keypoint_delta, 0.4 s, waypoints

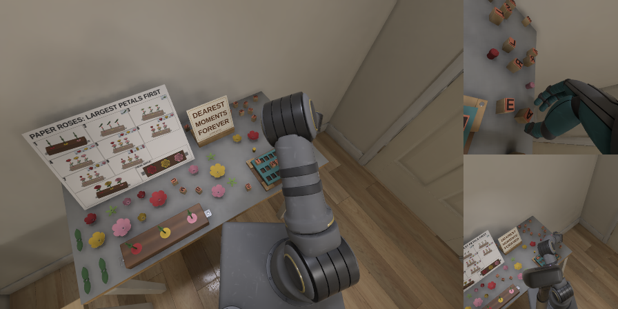R 280 693 549, 21 98 -2, 8 0 100, 31, tips 12 17 105, 20 61 105, 5 61 106. Base. Head 1 57. Camera 738, 0 84 54, 100 0 0

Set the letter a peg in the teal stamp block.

R499520502501499512500499488t501507500i500495500m500495500
